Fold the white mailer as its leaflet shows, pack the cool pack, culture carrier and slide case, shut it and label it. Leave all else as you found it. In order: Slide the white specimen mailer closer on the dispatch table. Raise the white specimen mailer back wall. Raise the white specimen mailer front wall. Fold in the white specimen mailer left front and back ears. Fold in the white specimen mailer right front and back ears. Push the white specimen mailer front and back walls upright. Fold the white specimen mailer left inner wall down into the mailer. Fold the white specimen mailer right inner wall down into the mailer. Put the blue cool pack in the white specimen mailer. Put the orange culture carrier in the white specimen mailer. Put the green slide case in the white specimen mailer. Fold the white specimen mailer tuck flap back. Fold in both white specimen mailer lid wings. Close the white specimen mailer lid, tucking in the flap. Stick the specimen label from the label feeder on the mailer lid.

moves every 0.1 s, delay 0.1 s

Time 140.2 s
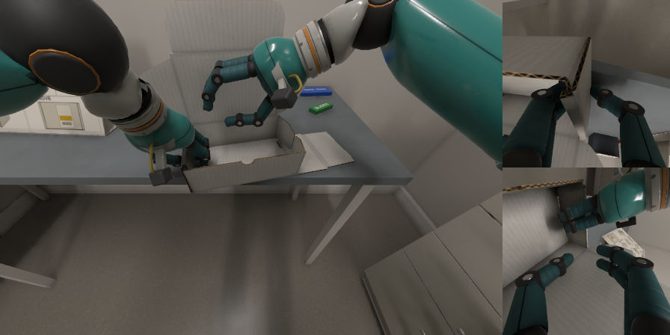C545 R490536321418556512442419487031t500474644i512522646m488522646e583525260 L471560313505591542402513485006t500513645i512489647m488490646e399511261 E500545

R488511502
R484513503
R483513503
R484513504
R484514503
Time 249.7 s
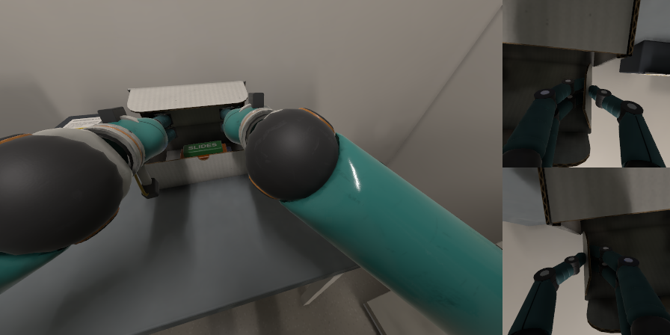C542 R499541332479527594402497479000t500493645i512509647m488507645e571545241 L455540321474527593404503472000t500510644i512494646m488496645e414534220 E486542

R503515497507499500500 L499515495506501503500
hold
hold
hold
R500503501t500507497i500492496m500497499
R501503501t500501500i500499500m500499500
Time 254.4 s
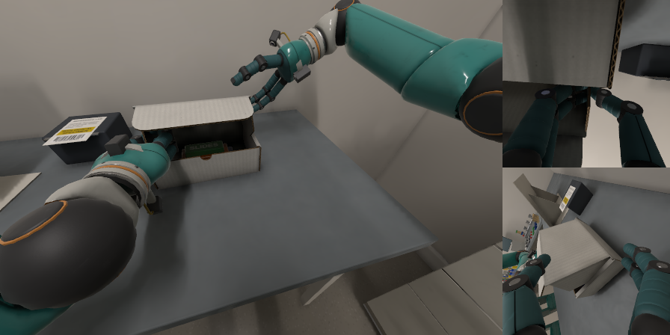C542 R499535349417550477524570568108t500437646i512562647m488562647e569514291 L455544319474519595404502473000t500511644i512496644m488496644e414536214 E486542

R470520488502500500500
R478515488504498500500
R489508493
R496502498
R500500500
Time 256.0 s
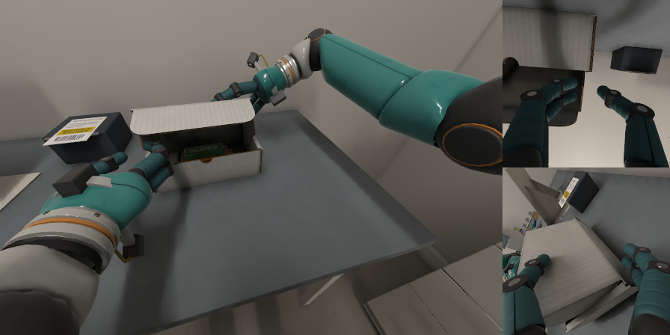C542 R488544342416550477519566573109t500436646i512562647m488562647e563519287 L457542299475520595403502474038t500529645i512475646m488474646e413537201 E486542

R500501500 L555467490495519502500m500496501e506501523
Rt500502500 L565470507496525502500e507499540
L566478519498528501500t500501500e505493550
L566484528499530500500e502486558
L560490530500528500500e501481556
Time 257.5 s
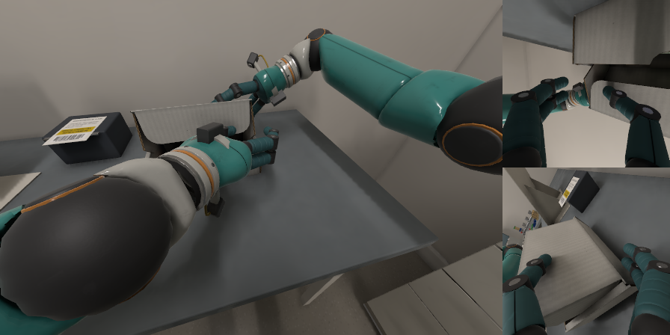C542 R488544342416550477518565574107t500438645i512562647m488562647e563519287 L500540315533525591406500534051t500533645i512466647m488465647e416533226 E486542

R505505495511494503500t500499500 L501511497
R504505494511493503500t500499500 L501509497t500504500
R505507494511493502500 L501507495t500505500
R505507495511493502500 L500503491500499500500
R505507495511493503500 L495493478500495500500t500506501
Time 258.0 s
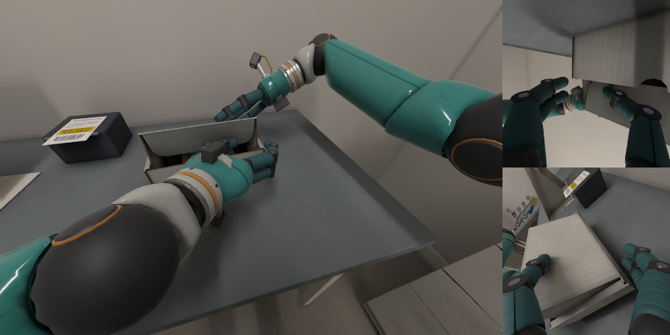C542 R490546340416550477506550586108t500437646i512562647m488562647e565521284 L500546313533525591406500534051t500533645i512466647m488465647e417534222 E486542

R505507495512493503500 L486486469500490498500
R505507496512493503500 L471488479500488489500t500505501e495507464
R504507498512493503500 L458492493499487479500t500502501e489503462
R503507500511493503500 L452495499499486475500t500499500e490501461
R504507500511493503500 L452496500499486474500t500499500
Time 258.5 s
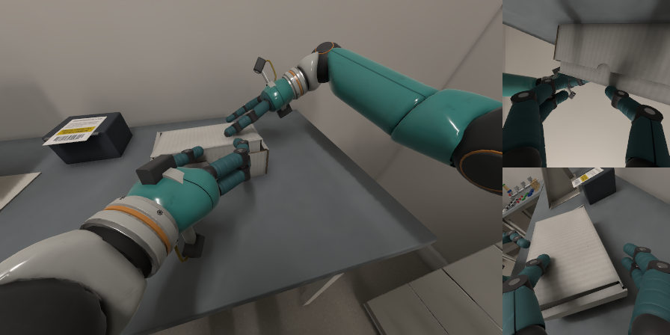C542 R492549338416550477493532595109t500436646i512562647m488562647e567523283 L486541303519522596403521515054t500537646i512466647m488465647e415538207 E486542

R504506500512493503500 L453495500499486474500
R504507499510494502500 L453495499499486475500
R503504499506497501500 L453495500499486475500t500499500
Rt500501500 L453496500499486475500
L452497501499486475500e500498480
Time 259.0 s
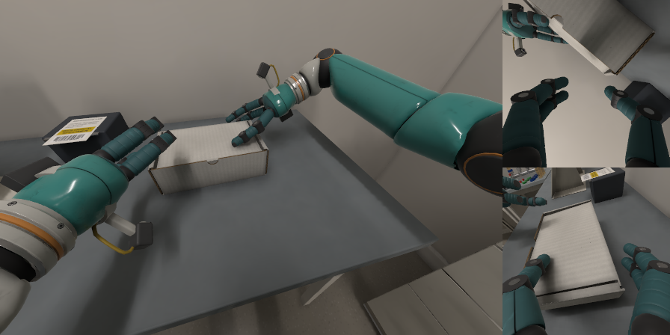C542 R494551338416550477483517597109t500436646i512562647m488562647e568524282 L459538303503518598424564490053t500536646i512466647m488465647e413538188 E486542

L452498502499486475500
L452503505499486474500
R501502500501499500500 L452507508499486474500
Rt500501500 L451509509498486475500
L450510509498487475500
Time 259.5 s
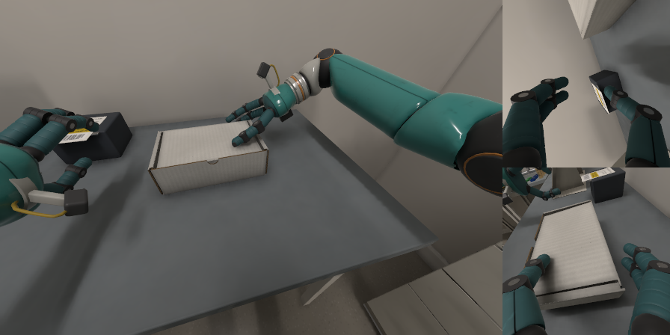C542 R494551338416549476483517597109t500436645i512562647m488562647e568524282 L432539305487523596468591474053t500536646i512466647m488465647e414537180 E486542

L450509509499487475500
L455508508499487478500e494498506
L474504504499492487500
Rt500502500 L492501501
Rt500502500
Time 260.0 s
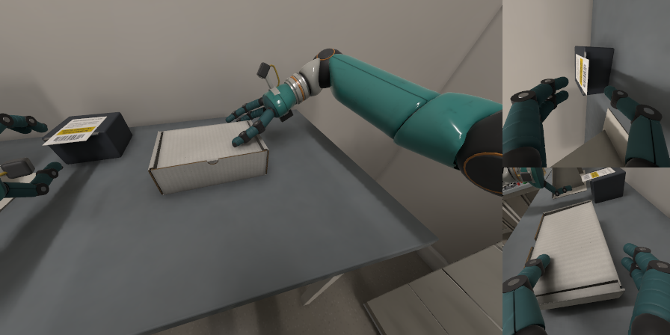C542 R494551338416549476483517597109t500436645i512562647m488562647e568523282 L411543308478531592508595470053t500536646i512466647m488465647e411536182 E486542

hold
hold
R501502501
R501504501
R501506500t500502501
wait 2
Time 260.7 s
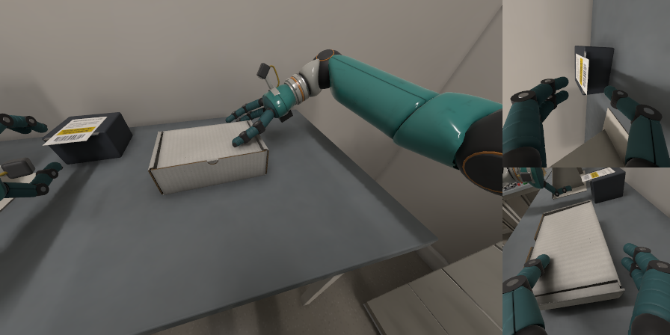C542 R494552338416549476483517597109t500436645i512562647m488562647e568523282 L411543308478531592507595470053t500536646i512466647m488465647e412536182 E486542

R501494501t500510501i500491500m500492500 L498503510t500495500i500505500m500505500
R500482502t500513500i500488500m500489500 L496505518
R499472504t500511500i500488500m500489500 L496504521t500495500i500505500m500505500
R499473503502500499500t500506500i500488500m500489500 L496505520500499500500t500495500i500506500m500505500
R499481501504499495500t500504500i500488500m500488500 L496506520t500495500i500506500m500505500
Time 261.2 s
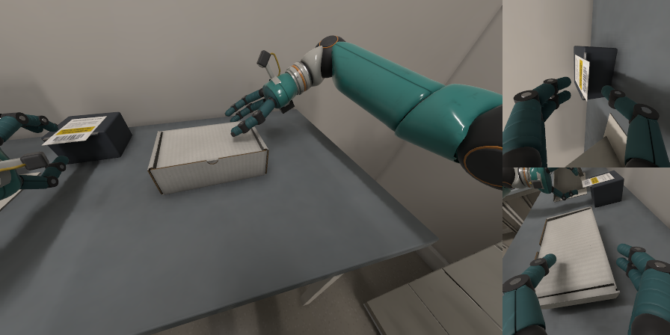C542 R494545339417550476483517597088t500447645i512552647m488553647e569522283 L409545314478531592507595470044t500531646i512470647m488470647e411537187 E486542

R500489499507498491500t500504500i500488500m500488500 L496505519t500495500i500506500m500505500
R500492499508498489500t500507500i500488500m500488500 L497503512t500495500i500506500m500505500
R500493499508499488500t500508500i500488500m500488500 Lt500495500i500506500m500505500
R500493498508499488500t500509500i500488500m500488500 Lt500495500i500506500m500505500
R500493498508498488500t500509500i500488500m500488500 Lt500495500i500506500m500505500
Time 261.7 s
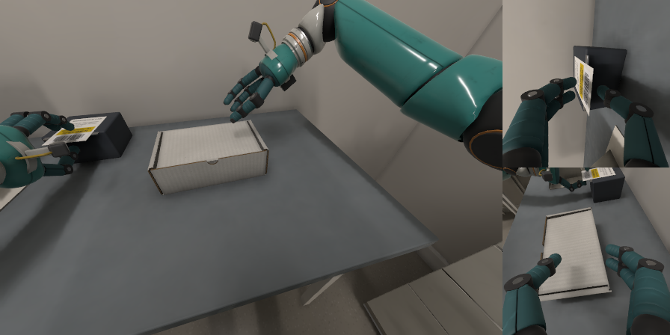C542 R494538339427565482482508598063t500455646i512534647m488536647e570519287 L408547322477531592507595470029t500524646i512479647m488477647e412537195 E486542

R500493498509498488500t500512500i500488500m500487500 Lt500495500i500506500m500505500
R499493498509498488500t500512500i500488500m500487500 Lt500495500i500506500m500505500
R500494498508498488500t500512500i500488500m500487500 Lt500495500i500506500m500505500
R500493499508498488500t500512500i500495500m500494500 Lt500495500i500506500m500505500
R500493498508498488500t500513500i500494500m500494500 Lt500495500i500506500m500505500
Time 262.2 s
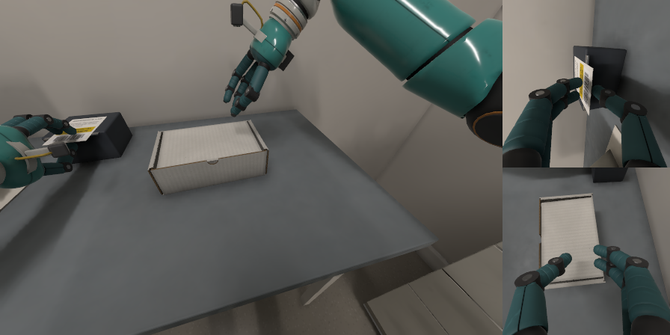C542 R494535339444583492479496598029t500471646i512517647m488517647e571514291 L408547322477531592507595470014t500516646i512487647m488484647e412537195 E486542

R499493498508498488500t500513500 Lt500495500i500506500m500505500
R500494498508498488500t500502499i500496499m500495499 Lt500495500i500505500m500505500
R500494499508499489500t500506497i500493497m500493497 L500499500t500495500m500506500
R500496499505499493500t500503499i500498499m500498499 L500495501495500499500t500495500i500502499m500506500
Rt500508498i500496499m500496499 L500490502491500498500t500498499i500503498m500501499
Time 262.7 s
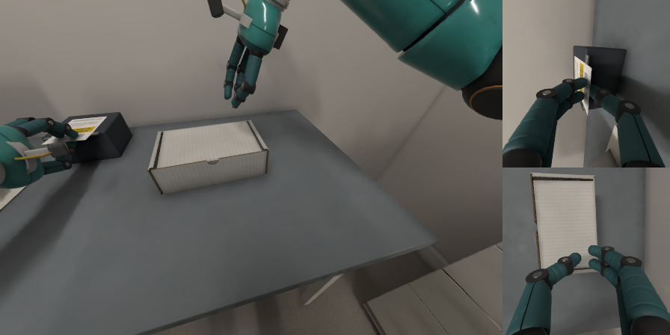C542 R495531338464593504474486595009t500484645i512510646m488510646e569508295 L408547322477531592507595470001t500510646i512493648m488491647e412537195 E486542

Rt500511497i500494498m500494498 L499487503489500497500t500494496i500508496m500504497
Rt500512495i500491497m500491497 L499486503490500497500t500488493i500512494m500508495
Rt500496503i500505502m500505502 L500480503497500499500t500484492i500514494m500511495
L500475501505500501500
Rt500493503m500507502 L500473498512500503500i500512495
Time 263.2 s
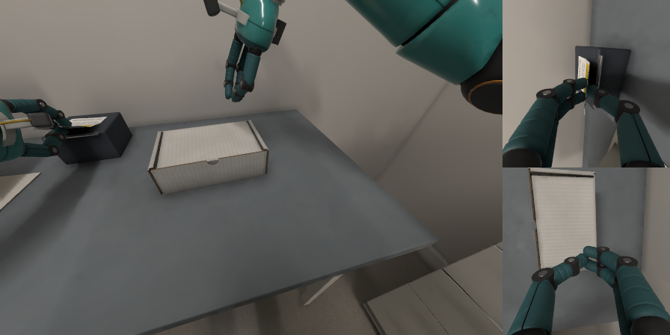C542 R495531338466594505473485595000t500494642i512504644m488504645e568508295 L407540323478545587511590457000t500508645i512495646m488494645e403532202 E486542

L501473495516500504500t500486493e508507484
L502475491516500504500
L507477489514500503500
L527485491508500502500
L547494494502499501500
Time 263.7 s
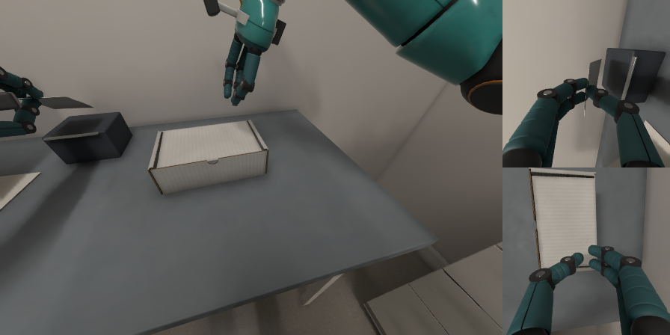C542 R495530338466594505473485595007t500487645i512511647m488511647e568508295 L409525320476520595505598481000t500507645i512496646m488494645e408535195 E486542

L557499496499499500500
L559499497e542515511
L558499497498500500500e542512511
L557499496498499500500e544509510
L558499496
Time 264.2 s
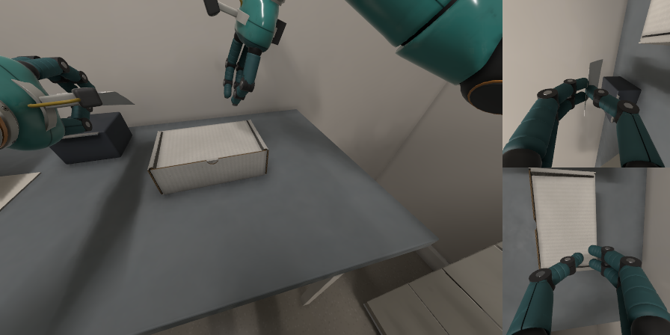C542 R495530338466594505473485595007t500487645i512511647m488511647e568508295 L438523318475520595505598481000t500507645i512496646m488494645e430544199 E486542

R500501500 L558499497499500499500
L557499497498500499500
L557499496e542498507
L558499496498499500500e534496511
L555501497e518495521
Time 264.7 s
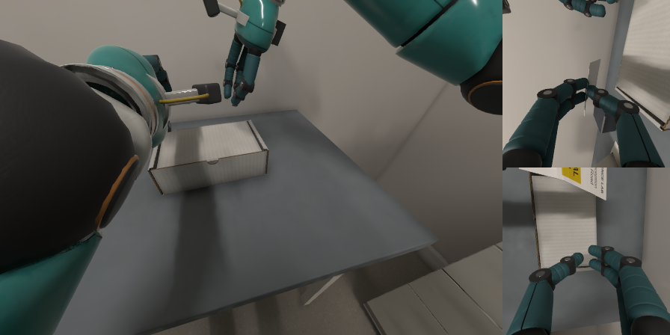C542 R495531338466594505473485595007t500487645i512511647m488511647e568508295 L470522316474522594506597478000t500507645i512496646m488494645e455546203 E486542

L539509498498500499500e506497515
L520519499e503500503
L508514499498500499500e501500498
Le500500499
hold
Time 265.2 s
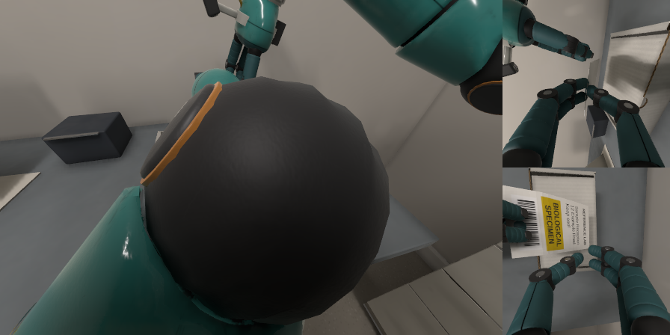C542 R495531338466594505473485595007t500487645i512511647m488511647e568508295 L488528315473526593507597475000t500507645i512496646m488494645e461544208 E486542

hold
hold
hold
hold
R499499500
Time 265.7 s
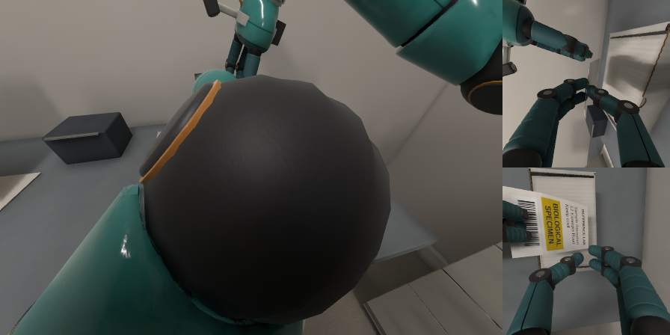C542 R495531338466594505473485595007t500487645i512511647m488511647e568508295 L488528315474526593507597475000t500507645i512496646m488494645e461544208 E486542

hold
R500500499
hold
hold
L500505501
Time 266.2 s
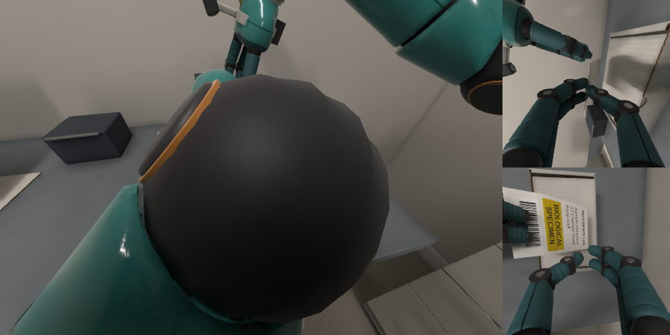C542 R495531338466594505473485595007t500487645i512511647m488511647e568508295 L488528315473526593507597475000t500507645i512496646m488494645e461544208 E486542

L500510502
L500513502499500500500
L500512501
R499503500 L500512501498500499500
R498505500 L500512501
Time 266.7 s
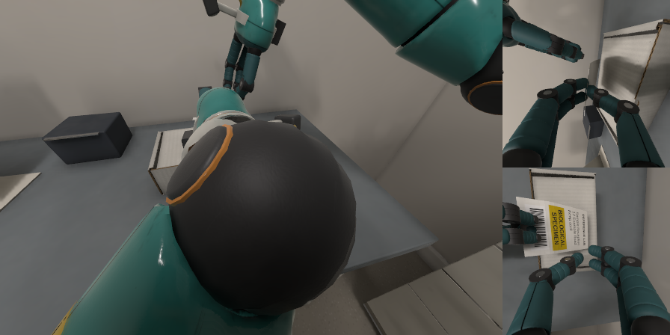C542 R495531338466594505473485595007t500487645i512511647m488511647e568508295 L488532315474527593507596474000t500507645i512496646m488494645e460544207 E486542

R497506500 L500512501496500499500
R497506500 L500512501494501499500
R498507500 L501511500492501498500e497499508
R498507499 L500511500489500497500e495498515
R497506500 L500510501486500496500e501497516
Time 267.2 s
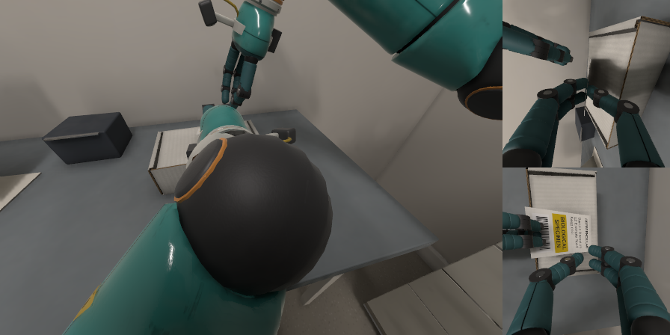C542 R493534338466594505473485595007t500487645i512511647m488511647e568509295 L488539316475536590510593465000t500507645i512496646m488494645e460544208 E486542

R497505500 L500510501486500496500e503496516
R499503500 L500506500491500497500e501497511
hold
L500500500499500500500
hold
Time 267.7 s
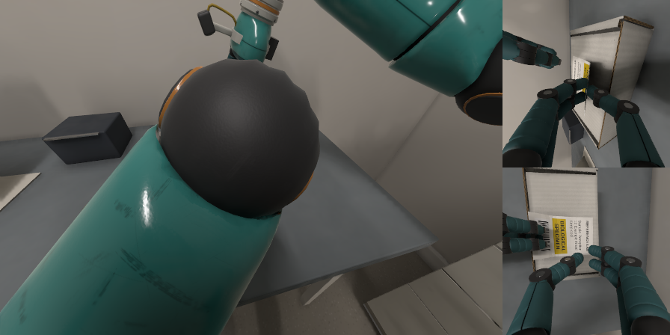C542 R492536338466594505472485595007t500487645i512511647m488511647e567510294 L488543316477553582515585449000t500507645i512496646m488494645e460543214 E486542

R498501499
R489506498
R480513496
R481518496
R487521497
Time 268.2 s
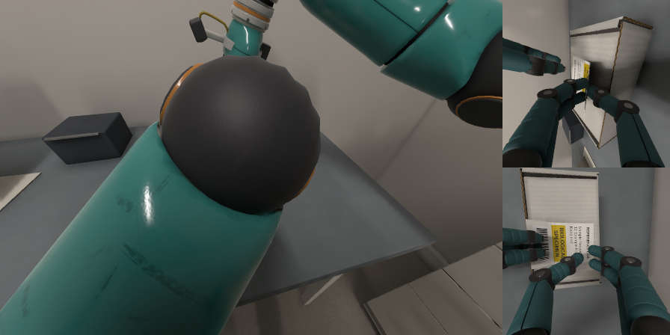C542 R489538337466594505473485595007t500487645i512511647m488511647e564511293 L488543316477553581514585449000t500507645i512496646m488494645e460543214 E486542

R494517499
R498512500
R500509500
R501511500
R501512500
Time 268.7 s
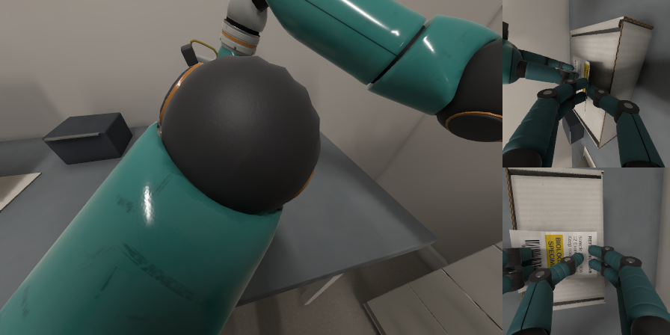C542 R484546336466594505472484595006t500488645i512511647m488511646e562513292 L488543316477553582514585449000t500507645i512496647m488494645e460543214 E486542

R501511500499501499500
Rt500501500i500498499m500499500
Rt500504499i500496498m500497499
Rt500507497i500493497m500494498 Lt500490495i500509496m500508496
Rt500508497i500493497m500492498 L500496500t500496499i500503499m500503499
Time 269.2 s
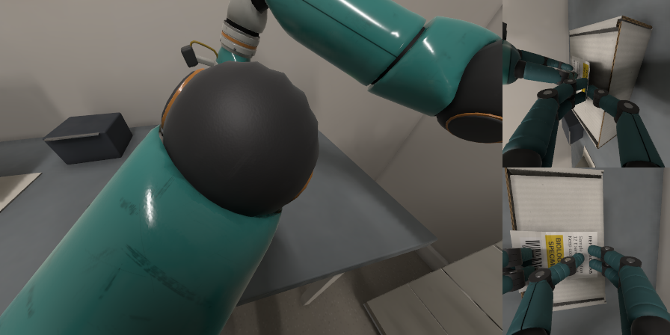C542 R484546336466594506473484595004t500489644i512510646m488511645e562513292 L488544316477553581514585449000t500507645i512496647m488494645e460543214 E486542

L500494498t500501500i500499500m500499500
Rt500503499m500495500 L500495496500503500500t500502500i500498500m500498500
R502509498t500492504i500506503m500503504 L501497495500506500500t500503500i500496500m500496500
Rm500506505 L501499496500505500500t500504500i500495500m500495500
Rm500508506 Lt500505500i500493500m500495501
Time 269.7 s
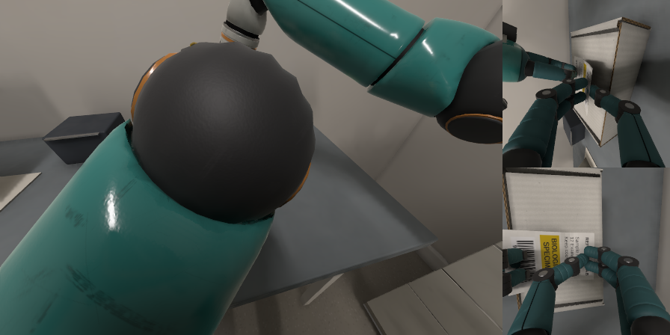C542 R484547336466594506473484595000t500495642i512506644m488504642e562513292 L488542314481553582512585448001t500511646i512494647m488492645e459544213 E486542

Rt500492504m500511507 Lt500505499i500494500m500496501
R500500500500500500500t500491504m500513507 L500500500t500504499
Rt500490504i500501500m500515507
Rt500491503m500515506 Lm500499500
Rm500513505 L500499500m500499500
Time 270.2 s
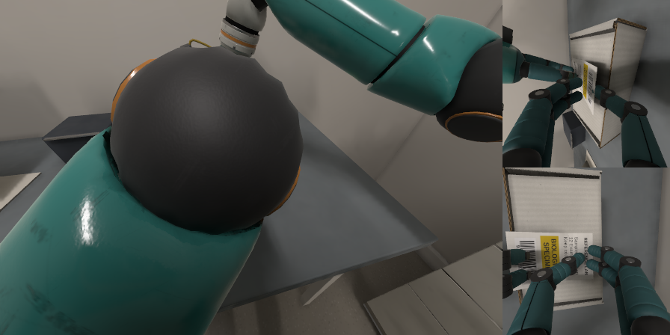C542 R484545336466594506473484595004t500488645i512511647m488508646e562513292 L488543314482553583511585448014t500518646i512486647m488487646e458544213 E486542

Lt500499499
Rm500507502 Lt500498499
R501509500m500506501 L500499497500502500500
R502515500498500499500t500497501m500505501 L501498493500506500500
R503517499m500504501 L502499490500508500500t500498499
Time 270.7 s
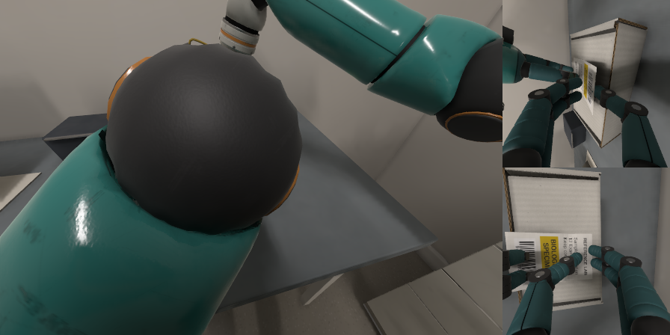C542 R484545336465594506473484595010t500486646i512511647m488514648e562513292 L488542314483553583511585448015t500518645i512486647m488486646e457544212 E486542

Rt500498501m500503501 L503500488500508500500t500497499
Rt500499501m500501501 L504499487499508500500t500496498
Rt500501501 L504499486499509500500t500496498
Rt500502501m500498500 L504498489t500496498
Rt500503501m500499500 L504497493499503499500
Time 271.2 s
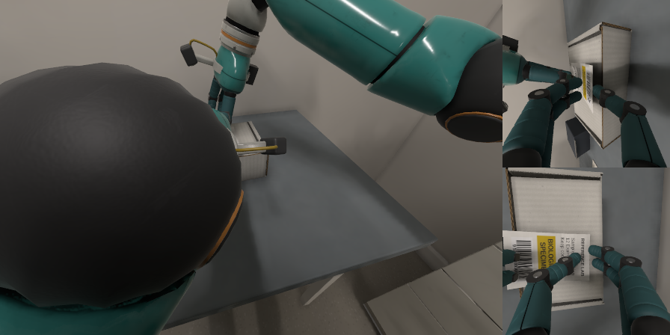C542 R484546336466594505472485595013t500484646i512511647m488515648e562513292 L489543310495553585502585447014t500517646i512486647m488486646e450545209 E486542

Rm500498500 L504497495
Rt500503501 Lt500498498
Rt500503501m500496500 Lt500500501
Rm500495499 Lt500501501
Rt500503500m500494499 L498502505500498500500
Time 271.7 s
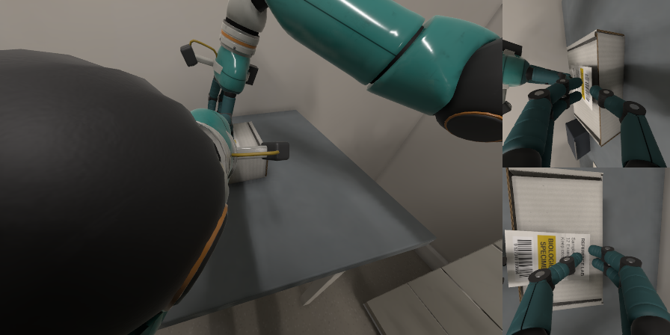C542 R484546336466594505472485595011t500486646i512511647m488516648e561513292 L490542308498553585502585447011t500514645i512486647m488486646e449545208 E486542

Rm500494499 L498502506500495500500
Rm500493498 L499502506500493500500
L499502507500493500500
Rm500493499 L499501507500493500500
L498501507500493500500
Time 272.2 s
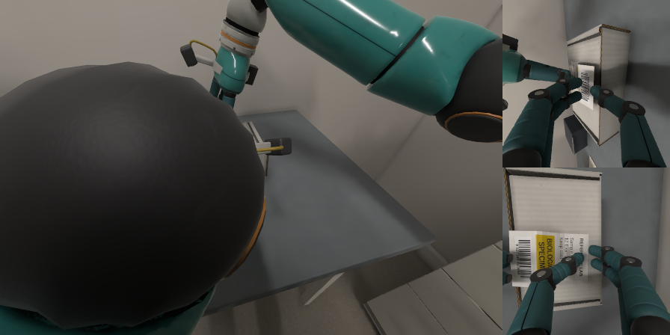C542 R484546336465594505472484595007t500488645i512511647m488514647e562513292 L489543310490553584506585447011t500515645i512486647m488486646e454545209 E486542

Rm500492499 L498501507500493500500
R503516501m500492498 L498501507500494500500
L499500505500496500500
Rt500499501m500492498
hold
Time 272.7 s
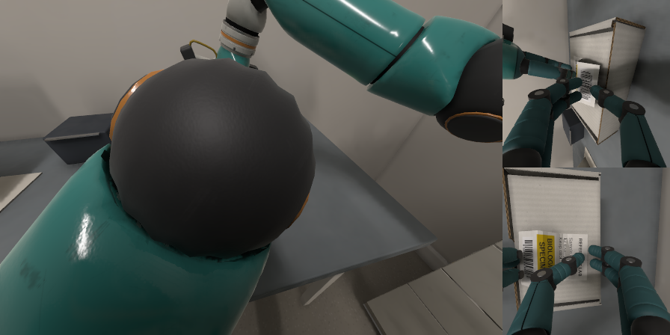C542 R484546336465594506472484595006t500489645i512511647m488513647e562513292 L488543312480553583512585448011t500515645i512486647m488486646e459544211 E486542

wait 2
Rt500498501m500491498
L500501503
hold
Rt500498501m500491498 L500501503
hold
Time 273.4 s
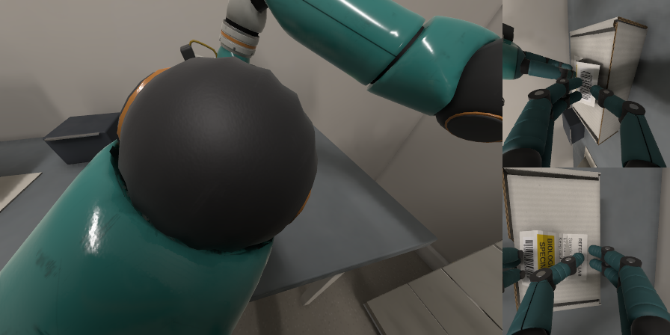C542 R484546337465594506472484595006t500488645i512511647m488512647e562513292 L488543313480553583512585449011t500515645i512486647m488486646e459544211 E486542

hold
L500501501
Rm500491498
Rt500498502 L500501500
L500501498
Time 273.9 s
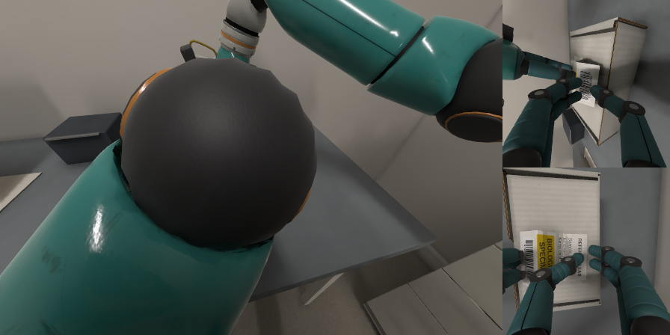C542 R484546337465594506472484595006t500488645i512511647m488512647e562513292 L488543313480553583512585449011t500515645i512486647m488486646e459544211 E486542

R503509500 L501501497
R501500500m500491497 L501501497
R502493500t500496501
R504489500m500502500
R505488499t500500499m500507502
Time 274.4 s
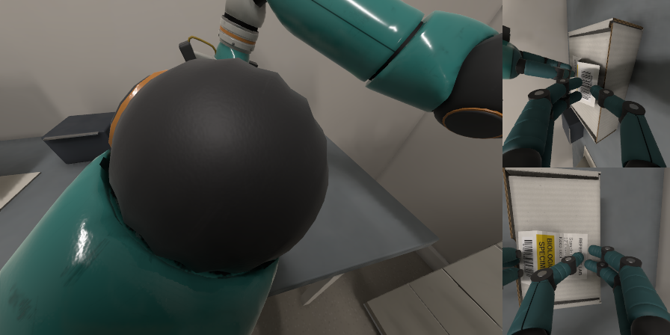C542 R484544336467594505473486595004t500487647i512511647m488503645e561512292 L489543311480553583512585448011t500515645i512486647m488486646e460544209 E486542

R505490498t500502499
R503494499m500505501 L500502499
Rm500503501
hold
hold
